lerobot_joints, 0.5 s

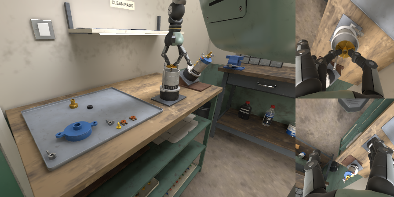R joints 141 36 -123 121 -70 34 79, 449 -184 362, 0 0 -100, 0 100 0, 126, tips 0 -75 145, 23 74 147, 0 74 147, -23 74 147. L joints 106 10 -118 73 -70 23 46, 617 79 207, -1 0 -100, 28 96 0, 14, tips 0 18 145, 23 -93 137, 0 -14 147, -23 -85 142. Torso joints 832. Base. Camera -153 219 343, 92 -2 -40, -2 -100 2
{"right_j1.pos": 140.6, "right_j2.pos": 36.0, "right_j3.pos": -123.0, "right_j4.pos": 120.6, "right_j5.pos": -69.6, "right_j6.pos": 33.7, "right_j7.pos": 78.9, "right_grip.pos": 100, "right_thumb_x.pos": 0.0, "right_thumb_y.pos": -75.3, "right_thumb_z.pos": 145.1, "right_index_x.pos": 23.0, "right_index_y.pos": 73.6, "right_index_z.pos": 146.7, "right_middle_x.pos": 0.0, "right_middle_y.pos": 73.6, "right_middle_z.pos": 146.7, "right_ring_x.pos": -23.0, "right_ring_y.pos": 73.6, "right_ring_z.pos": 146.7, "left_j1.pos": 106.2, "left_j2.pos": 10.0, "left_j3.pos": -118.3, "left_j4.pos": 72.6, "left_j5.pos": -70.5, "left_j6.pos": 22.7, "left_j7.pos": 46.2, "left_grip.pos": 11, "left_thumb_x.pos": 0.0, "left_thumb_y.pos": 17.5, "left_thumb_z.pos": 144.9, "left_index_x.pos": 23.0, "left_index_y.pos": -92.7, "left_index_z.pos": 137.4, "left_middle_x.pos": 0.0, "left_middle_y.pos": -13.8, "left_middle_z.pos": 146.6, "left_ring_x.pos": -23.0, "left_ring_y.pos": -85.2, "left_ring_z.pos": 141.7, "t1.pos": 831.9, "forward.pos": 0.0, "left.pos": 0.0, "turn_left.pos": 0.0}

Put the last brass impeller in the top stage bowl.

{"right_j1.pos": 140.6, "right_j2.pos": 36.0, "right_j3.pos": -123.0, "right_j4.pos": 120.6, "right_j5.pos": -69.6, "right_j6.pos": 33.7, "right_j7.pos": 78.9, "right_grip.pos": 100, "right_thumb_x.pos": 0.0, "right_thumb_y.pos": -75.3, "right_thumb_z.pos": 145.1, "right_index_x.pos": 23.0, "right_index_y.pos": 73.6, "right_index_z.pos": 146.8, "right_middle_x.pos": 0.0, "right_middle_y.pos": 73.6, "right_middle_z.pos": 146.8, "right_ring_x.pos": -23.0, "right_ring_y.pos": 73.6, "right_ring_z.pos": 146.8, "left_j1.pos": 105.6, "left_j2.pos": 9.8, "left_j3.pos": -118.4, "left_j4.pos": 72.1, "left_j5.pos": -70.2, "left_j6.pos": 22.4, "left_j7.pos": 46.1, "left_grip.pos": 0, "left_thumb_x.pos": 0.0, "left_thumb_y.pos": 11.9, "left_thumb_z.pos": 143.0, "left_index_x.pos": 23.0, "left_index_y.pos": -93.6, "left_index_z.pos": 136.9, "left_middle_x.pos": 0.0, "left_middle_y.pos": -6.0, "left_middle_z.pos": 143.7, "left_ring_x.pos": -23.0, "left_ring_y.pos": -85.5, "left_ring_z.pos": 141.8, "t1.pos": 831.9, "forward.pos": 0.0, "left.pos": 0.0, "turn_left.pos": 0.0}
